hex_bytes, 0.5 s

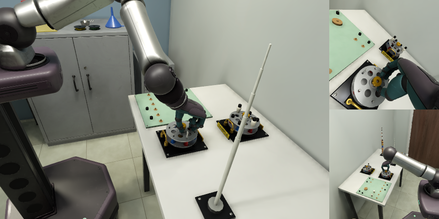R 92 424 505, 0 100 0, 90 0 43, 25, tips 15 26 124, 24 67 125, 6 66 125, -10 40 66, -21 39 60. Base. Camera 486, 2 57 82, 100 -4 0

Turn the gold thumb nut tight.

82365E7F8800800800BE28138047FD8008008008008008008008008008008008007FE801803
